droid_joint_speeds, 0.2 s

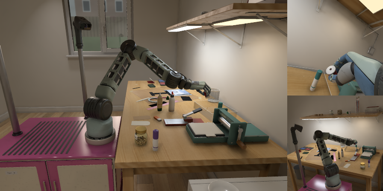R joints 118 -45 90 126 -38 -45 93, 903 -91 166, 62 15 -77, 75 -37 54, 11, tips 12 28 104, 18 52 105, 3 51 105, -11 46 101, -23 48 92. Camera 488 -1070 469, 5 95 -30, 100 -5 0

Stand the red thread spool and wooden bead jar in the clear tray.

[-0.10, 0.06, 0.23, -0.26, 0.15, 0.75, 0.52, 1.00, 0.000, 0.000, 0.000, 0.000, 0.000, 0.000, 0.000, 0.000, 0.000, 0.000, 0.000, 0.000, 0.000, 0.000, 0.000]
